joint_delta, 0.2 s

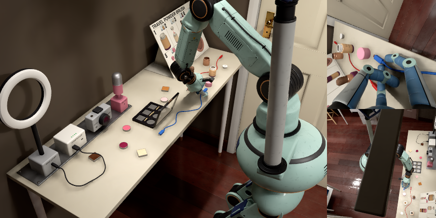R joints 12 46 112 108 -44 158, 371 -264 145, -17 -66 -73, 17 71 -68, 26, tips 0 28 102, 17 7 146, -15 7 146. Torso joints 285. Base. Camera -201 1034 1084, 42 -68 -60, -85 -53 0

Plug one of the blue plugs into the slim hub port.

R501504499499502501501t500500500i493503499m506502498 B500500500
